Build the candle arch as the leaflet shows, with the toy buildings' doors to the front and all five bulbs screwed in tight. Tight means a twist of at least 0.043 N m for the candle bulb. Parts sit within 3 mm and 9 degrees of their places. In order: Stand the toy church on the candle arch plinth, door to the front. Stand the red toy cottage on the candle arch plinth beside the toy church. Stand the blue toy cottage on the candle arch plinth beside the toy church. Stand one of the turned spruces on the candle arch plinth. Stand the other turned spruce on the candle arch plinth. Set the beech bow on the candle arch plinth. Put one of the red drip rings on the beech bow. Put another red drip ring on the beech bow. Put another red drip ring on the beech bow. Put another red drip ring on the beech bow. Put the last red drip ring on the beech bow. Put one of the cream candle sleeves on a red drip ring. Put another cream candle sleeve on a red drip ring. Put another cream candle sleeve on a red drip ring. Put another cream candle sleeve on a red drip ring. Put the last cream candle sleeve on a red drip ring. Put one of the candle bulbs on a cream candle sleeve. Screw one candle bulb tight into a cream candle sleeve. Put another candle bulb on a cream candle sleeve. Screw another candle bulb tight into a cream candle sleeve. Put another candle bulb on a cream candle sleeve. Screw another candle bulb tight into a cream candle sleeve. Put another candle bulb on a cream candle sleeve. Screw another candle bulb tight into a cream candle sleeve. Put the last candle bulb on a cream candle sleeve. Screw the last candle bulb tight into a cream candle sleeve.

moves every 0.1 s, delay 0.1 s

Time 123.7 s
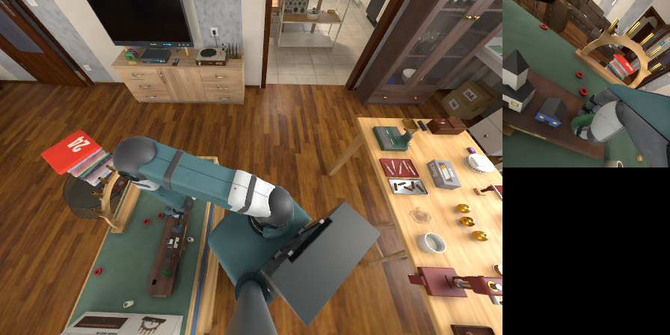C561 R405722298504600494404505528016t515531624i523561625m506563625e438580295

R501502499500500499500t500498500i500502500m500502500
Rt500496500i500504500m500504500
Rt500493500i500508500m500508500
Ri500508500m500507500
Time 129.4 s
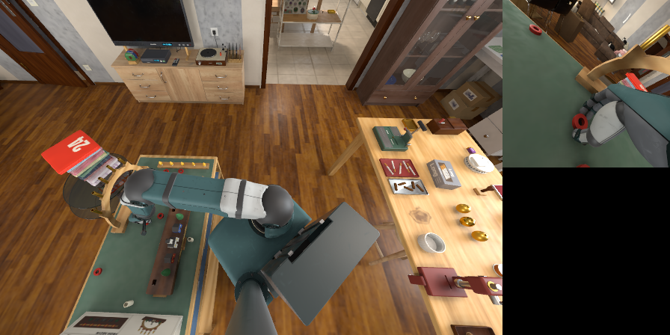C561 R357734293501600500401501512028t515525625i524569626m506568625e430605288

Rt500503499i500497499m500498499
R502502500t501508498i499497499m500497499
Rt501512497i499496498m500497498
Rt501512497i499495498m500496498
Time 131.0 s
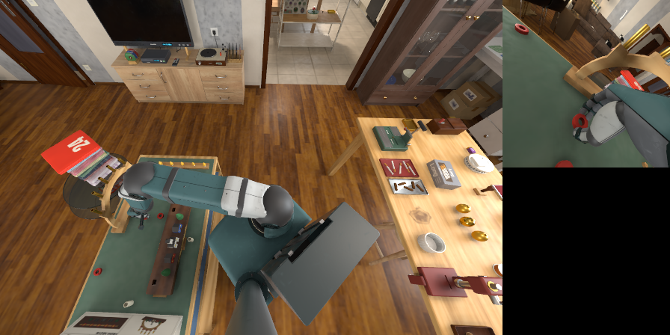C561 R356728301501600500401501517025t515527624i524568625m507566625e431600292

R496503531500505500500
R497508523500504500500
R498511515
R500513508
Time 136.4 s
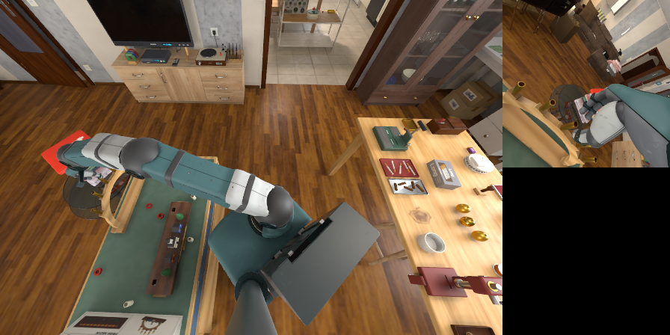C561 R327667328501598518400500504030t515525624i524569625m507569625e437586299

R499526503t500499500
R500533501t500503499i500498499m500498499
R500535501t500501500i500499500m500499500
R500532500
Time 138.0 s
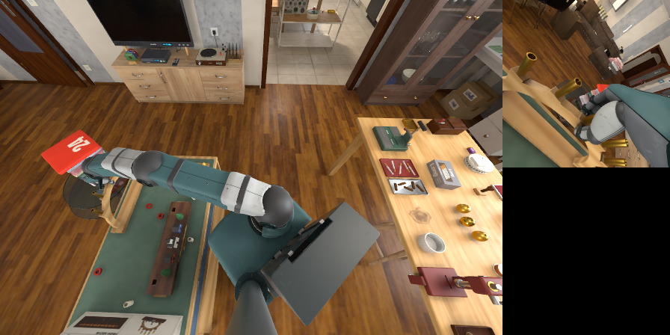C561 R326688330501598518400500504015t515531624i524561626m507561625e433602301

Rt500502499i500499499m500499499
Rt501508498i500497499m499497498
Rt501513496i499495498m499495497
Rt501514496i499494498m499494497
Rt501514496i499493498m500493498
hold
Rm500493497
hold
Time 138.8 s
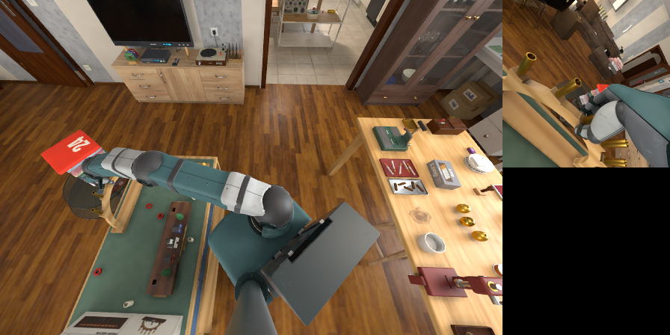C561 R326688330501598518400500504011t515532624i524559626m507559625e433602301

R501499500
R501494500
R500489500
R500483500
R502480500
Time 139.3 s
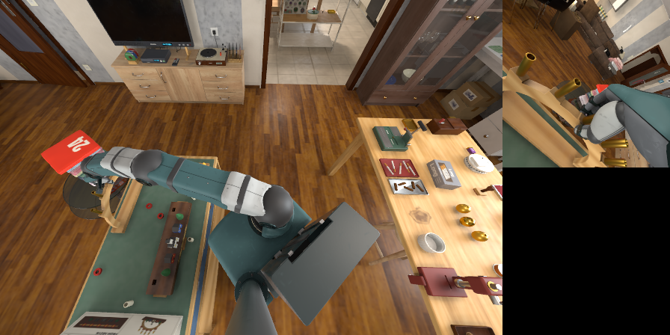C561 R326686330501598518400500504011t515532624i524559626m507559625e434600301

R505480499
R510483498
R515485496
R519486495
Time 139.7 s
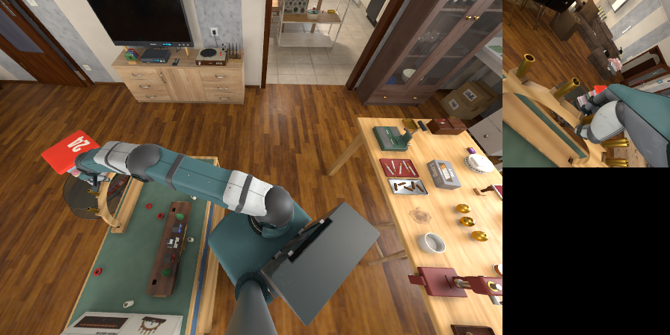C561 R328679329501598518400500504011t515532624i524559626m507559625e435592300

R523487494
R525487494
R525488494
R524490494
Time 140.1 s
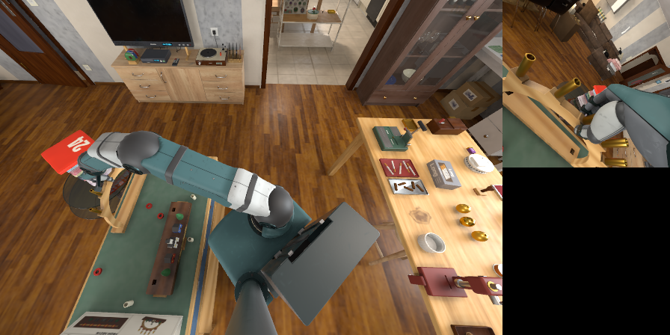C561 R337674327500598518400499504011t515532624i524559626m507559625e440579299

R521492494
R518492495
R516493496
R513494497
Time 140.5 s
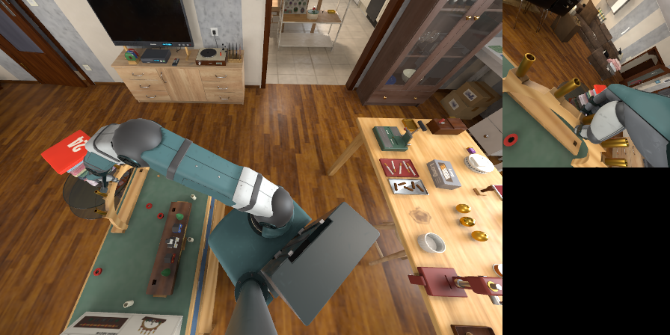C561 R345671324500598518400499504011t515532624i524559626m507559625e445569297

R510496497
R508496498i498493497
hold
hold
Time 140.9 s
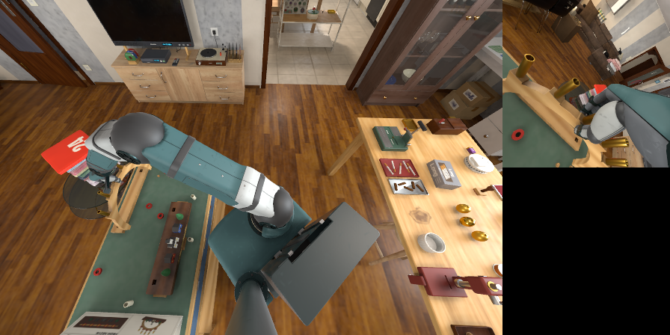C561 R350669323500598518400500504011t515532624i524558625m507559625e447565297

hold
hold
B497500500
B489500500
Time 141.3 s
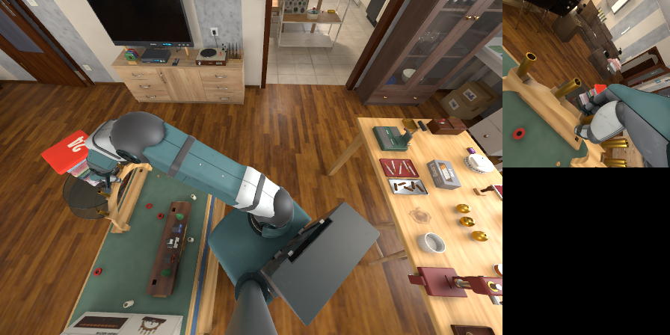C561 R350669323501598518400500504011t515532624i524559625m507559625e448565297

B477500500
B464500500
B453500500
B444500500
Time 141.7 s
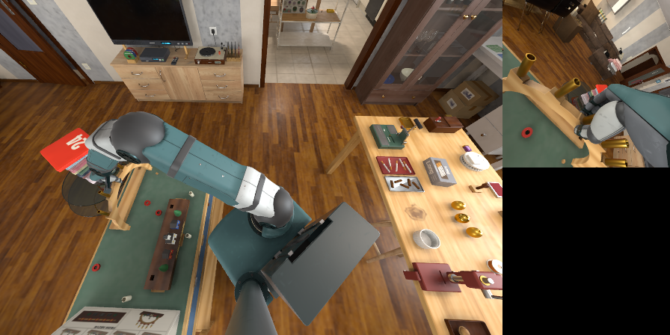C561 R351669323501598518400500504011t515532624i524559625m507559625e448565296

B438500500
B434500500
B432500500
B432500500
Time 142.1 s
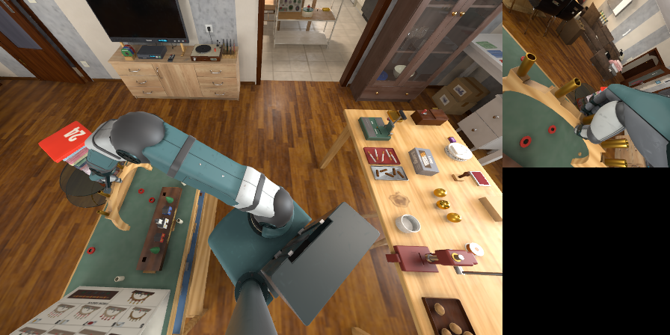C561 R350669323501598518400500504011t515532624i524559625m507559625e448565297

B435500500
B441500500
B449500500
B459500500
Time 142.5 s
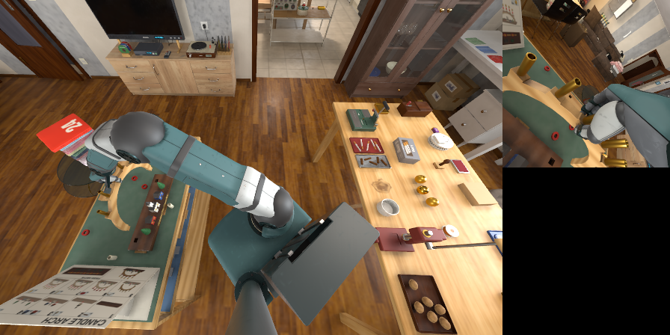C561 R350669323501598518400500504011t515532624i524559625m507559625e447565297

B471500500
B483500500
hold
hold
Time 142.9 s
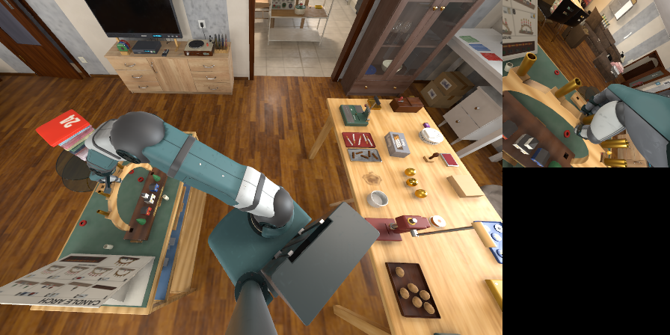C561 R350669323501598518400500504011t515532624i524559625m507559625e447565297

hold
hold
hold
R498502500
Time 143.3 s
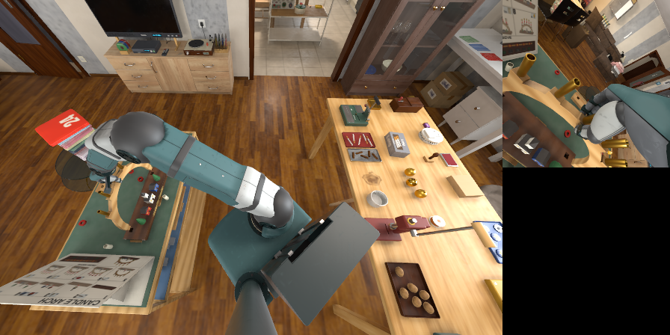C561 R350669323501598518400500504011t515532624i524559625m507559625e448565297

R495507501
R493511501
R492512501
R491512501
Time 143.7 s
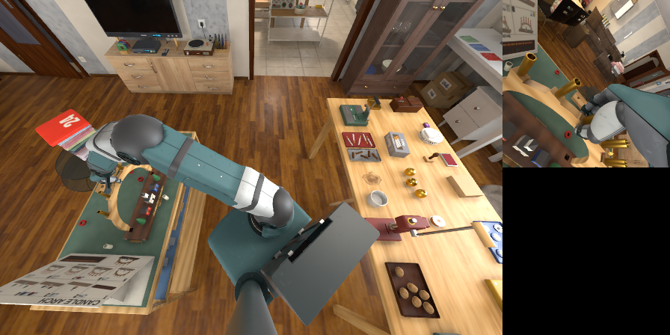C561 R349672324501598518400500504011t515532624i524559625m507559625e446567297

R492512501
R494511501
R497509500
R499508500
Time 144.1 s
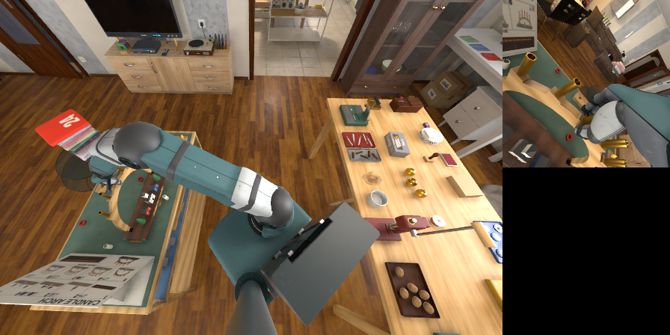C561 R345677324501598518400500504011t515532624i524559625m507559625e443573298

R500506500
hold
hold
hold
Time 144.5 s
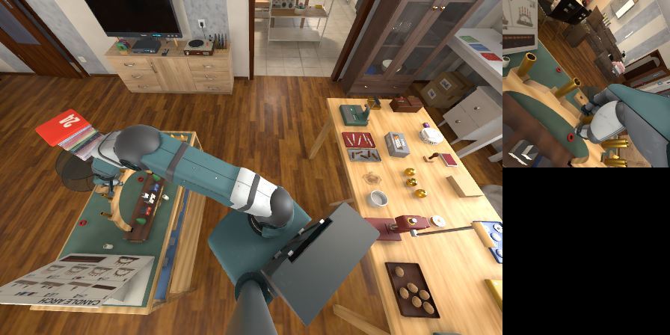C561 R345680324501598518400500504011t515532624i524559625m507559625e442575298

hold
hold
hold
hold
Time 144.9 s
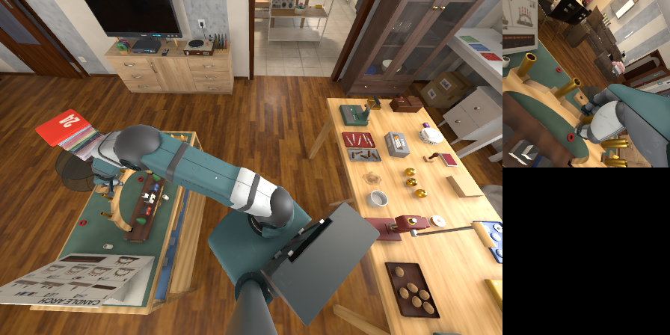C561 R345680324501598518400500504011t515532624i524559625m507559625e442575298

hold
hold
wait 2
R501499499
Rm499494498
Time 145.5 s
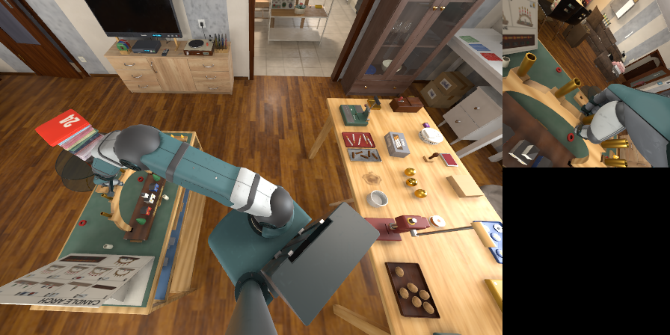C561 R345680324501598518400500504011t515532624i524559625m507559625e442575298

hold
hold
hold
hold
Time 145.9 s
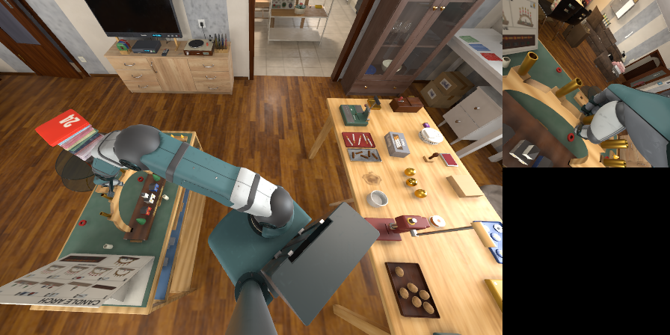C561 R345680324501598518400500504011t515532624i524559625m506559626e442574298

hold
hold
R500500500
R501501500
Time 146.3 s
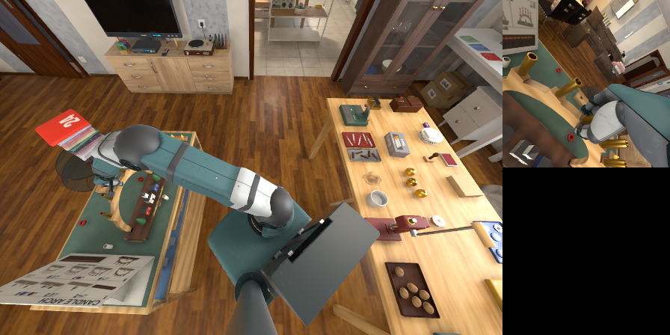C561 R345680324501598518400500504011t515532624i524559625m506559626e442574298

R501501500
R501501499
R501501499
R501501499
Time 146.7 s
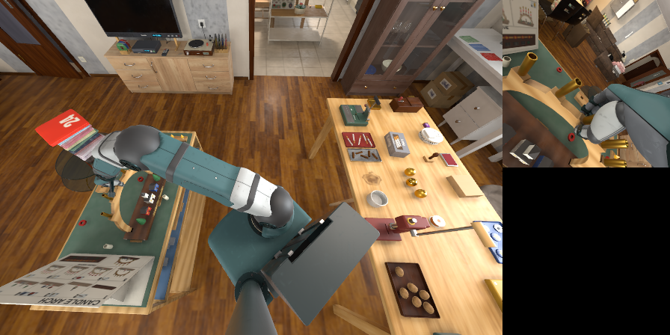C561 R345681324501598518400500504011t515532624i524559625m506559626e442575298

R501501500
R500501500
R500502500
hold
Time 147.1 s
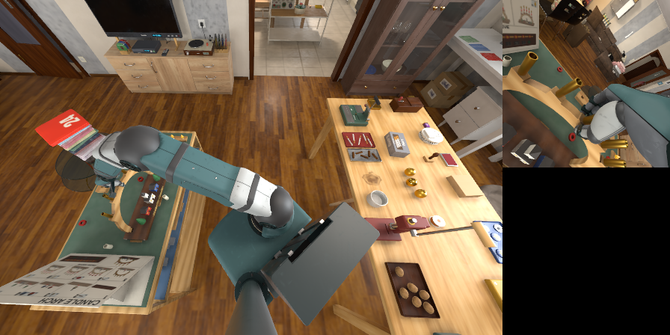C561 R345682324501598518400500504011t515532624i524559625m506559626e441575298

R500501500
hold
R501500500
hold
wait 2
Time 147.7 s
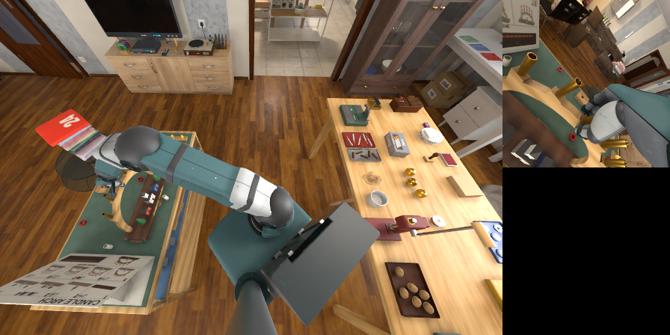C561 R345682324501598518400500504011t515532624i523559625m506559626e441576298

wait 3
R500499500
R500497500
R500496500
R500495500
R500495500
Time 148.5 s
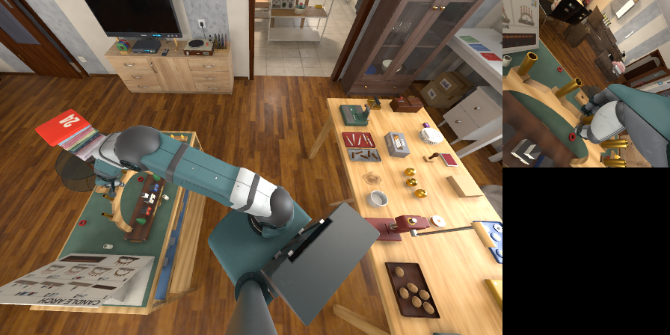C561 R345682324501598518400500504011t515532624i523559625m506559626e441575298

R500496500
R500497500t500514495i499494498m500494497
hold
hold
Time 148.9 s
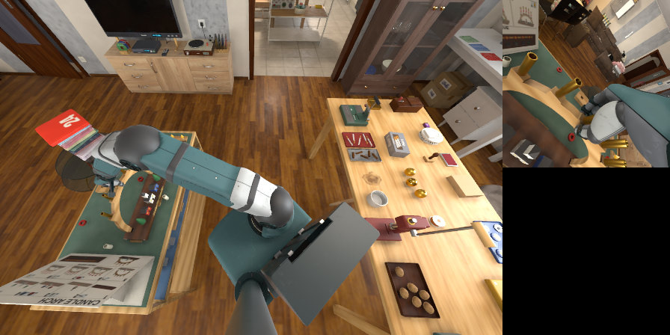C561 R345681324501598518400500504011t515533624i524559625m506559625e442575298

hold
hold
hold
hold
hold
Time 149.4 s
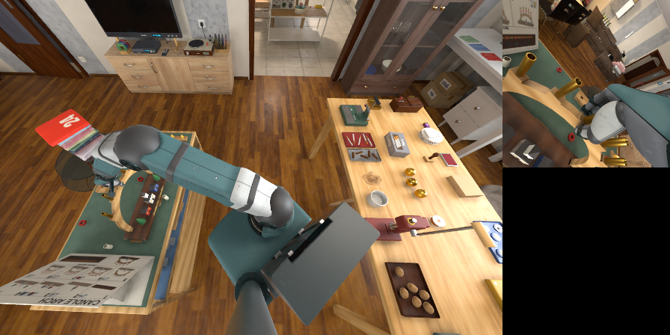C561 R345681324501598518400500504011t515533624i524559625m507559625e442575298

hold
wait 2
R499500500
hold
R498501500
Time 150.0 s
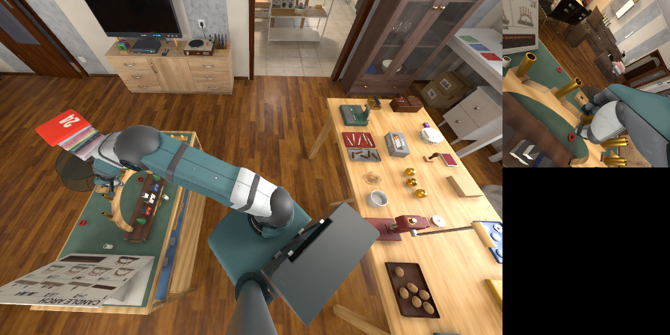C561 R345681324501598518400500504011t515533624i524559625m507559625e441575298

R498501500
R498501500
R499500500
R500500500
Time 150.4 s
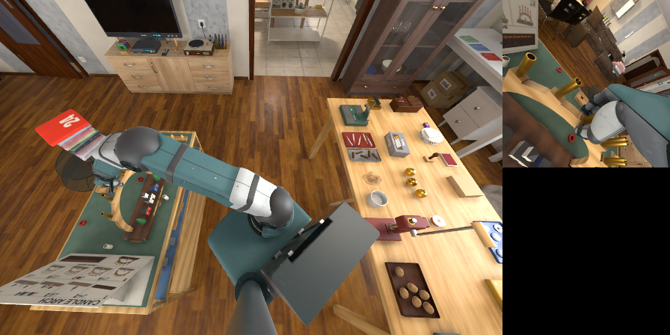C561 R344682324501598518400500504011t515533624i524559625m507559625e441576298

R500501500
R500501500
R500501500
R500501500
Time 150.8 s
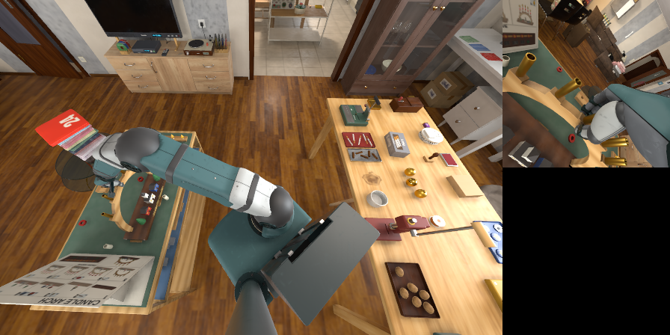C561 R344682324501598518400500504011t515533624i524559625m507559625e441577298

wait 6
Rt502513496i499493498m499493497
hold
hold
R500499500
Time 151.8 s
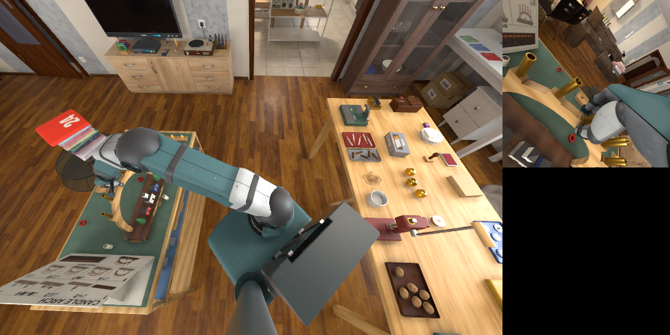C561 R344682324501598518400500504011t515533624i524559625m506559625e440577298

R500498500
R500497500
R500496500
R501495500
R501495500
hold
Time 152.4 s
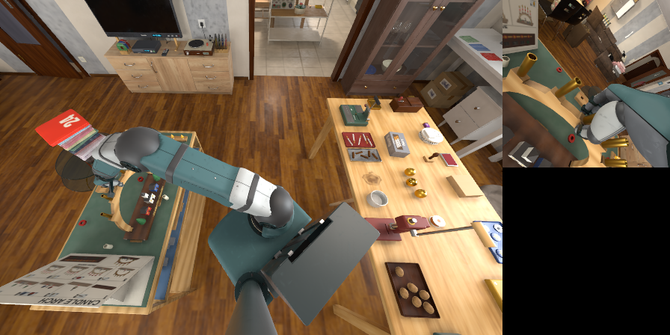C561 R344681324501598518400500504011t515533624i524559625m506559625e441576298

hold
R500499500
hold
hold
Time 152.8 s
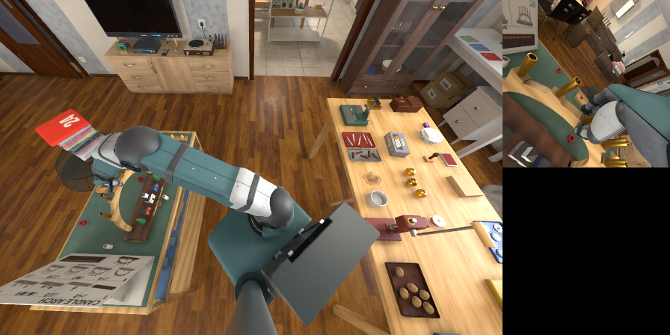C561 R344681324501598518400500504011t515533624i524559626m506559625e441576298

hold
hold
hold
hold
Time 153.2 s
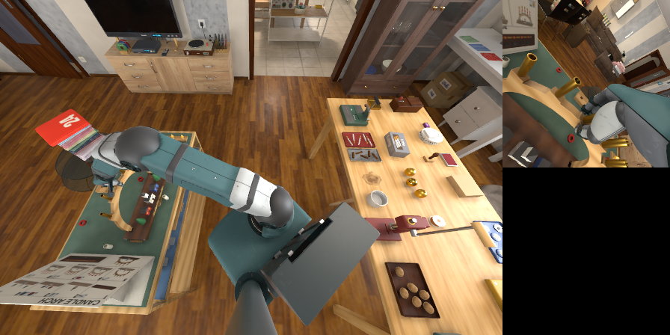C561 R344681324501598518400500504011t515533624i524559626m506559625e441576298

hold
hold
hold
R501499500
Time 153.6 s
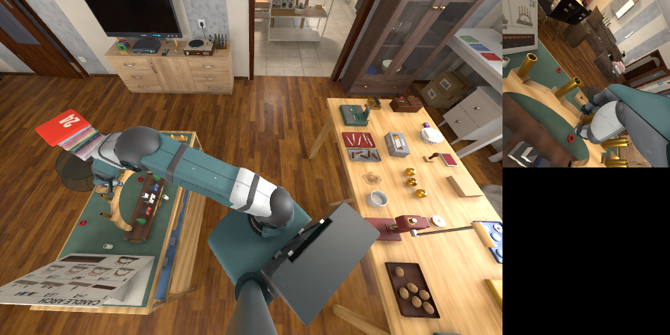C561 R344681324501598518400500504011t515533624i524559626m506559625e441576298

R502499499
hold
hold
R501499500
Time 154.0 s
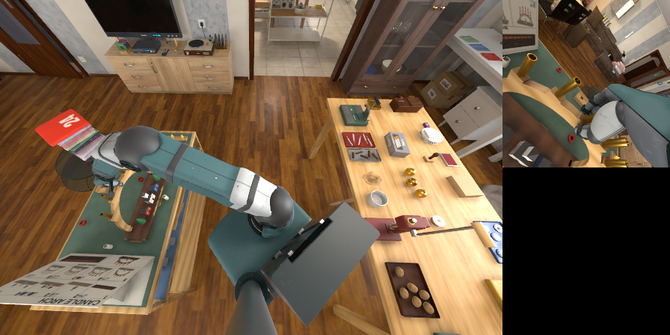C561 R344681324501598518400500504011t515533624i524559626m506559625e441575298

R501500500
R500501500
R500501500
R500501500
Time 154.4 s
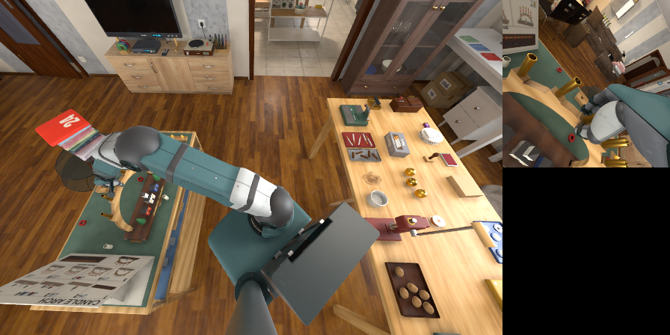C561 R345681324501598518400500504011t515533624i524559626m506559625e441576298

R501501500
hold
R500500500
hold
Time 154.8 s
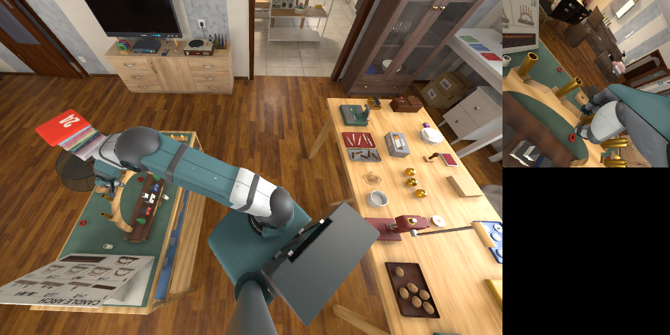C561 R345682324501598518400500504011t515533624i524559626m506559625e441576298

hold
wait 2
Rt500513496i498492497m500493497
hold
hold
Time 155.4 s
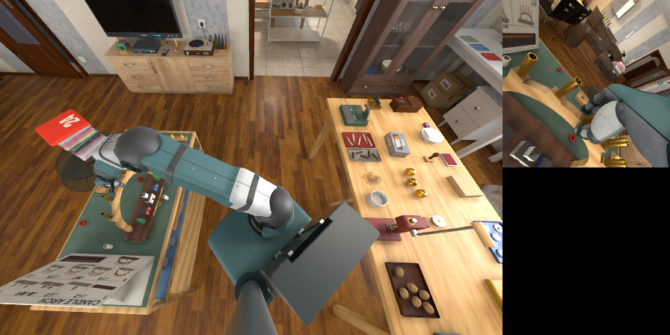C561 R345682324501598518400500504011t515533624i523559625m506559625e441576298

R501499499500499500500
R501500498
R500500497
R500500497
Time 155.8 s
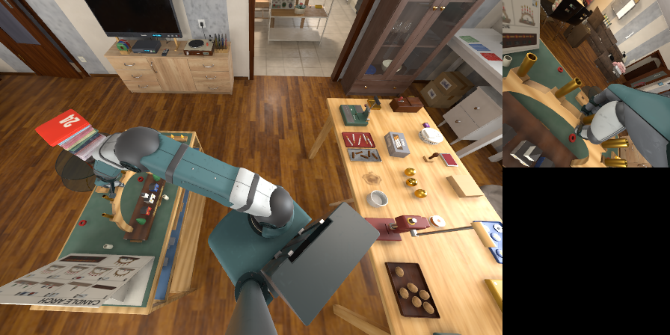C561 R345682323501598518400500503011t515533624i523559625m507559625e441576298

R500500497
hold
hold
R499499500
hold
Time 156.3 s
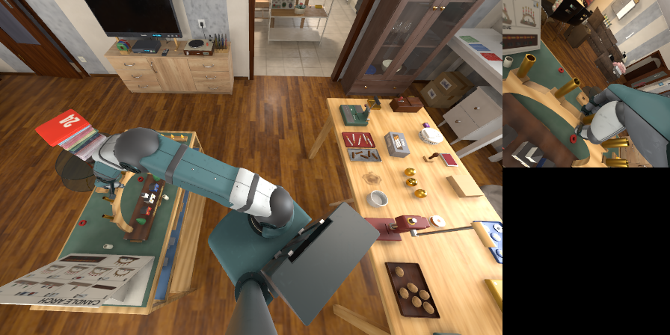C561 R345683322500598518400500503011t515533624i523559625m506559625e441576298

hold
hold
R500499501501499500500
R500500501
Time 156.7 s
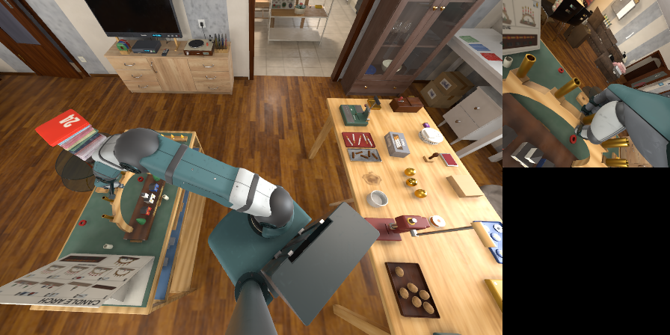C561 R344683322500598518400500503011t515533624i523559625m506559625e440577298

R500501501500500500500
hold
R501501501
R501502501
R501503501
